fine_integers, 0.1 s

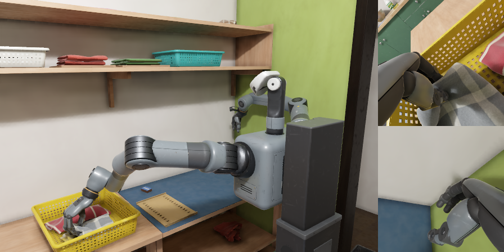R 701 -419 275, 0 0 -100, 91 -42 0, 45, tips 17 16 124, 26 78 124, 6 78 125, -15 78 121. L 449 658 60, -1 0 -100, 12 -99 -1, 0, tips 15 -40 123, 24 -57 125, 6 -56 126, -13 -51 121. Base. Camera -602 804 663, 82 -53 -20, -55 -84 -2
70138,-41866,27495,26458,16864,-32,4529,1681,1590,12390,2635,7759,12437,560,7778,12463,-1534,7771,12101,44865,65786,5974,-31303,-1958,193,7,1539,-4039,12273,2443,-5748,12487,560,-5643,12564,-1290,-5081,12134,0,0,0

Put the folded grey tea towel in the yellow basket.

70135,-41894,27485,26458,16864,-32,4526,1690,1599,12392,2688,7849,12457,560,7799,12456,-1505,7790,12053,44820,66198,5356,-31298,-1961,167,0,1900,-5899,11488,2365,-4604,12041,560,-4780,12159,-1278,-5062,12080,1,0,2
